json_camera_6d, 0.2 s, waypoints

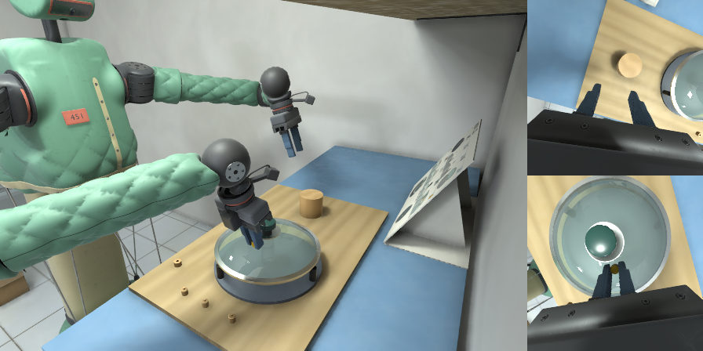R -20 141 683, 23 79 57, 73 25 -63, 14. L 97 -77 963, 30 92 23, -47 36 -81, 50. Base. Camera 1325, -3 -92 -39
{"right": {"position": [-0.020, 0.141, 0.683], "rotation": [0.640, -0.566, 0.520, 0.734, 0.249, -0.632], "gripper": 0.014}, "left": {"position": [0.097, -0.077, 0.963], "rotation": [0.830, -0.138, -0.540, -0.467, 0.356, -0.809], "gripper": 0.050}, "base": [0.000, 0.000, 0.000]}

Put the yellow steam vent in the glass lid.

{"right": {"position": [-0.019, 0.159, 0.693], "rotation": [0.643, -0.558, 0.524, 0.733, 0.253, -0.631], "gripper": 0.000}, "left": {"position": [0.097, -0.077, 0.962], "rotation": [0.831, -0.136, -0.540, -0.468, 0.357, -0.809], "gripper": 0.050}, "base": [0.000, 0.000, 0.000]}
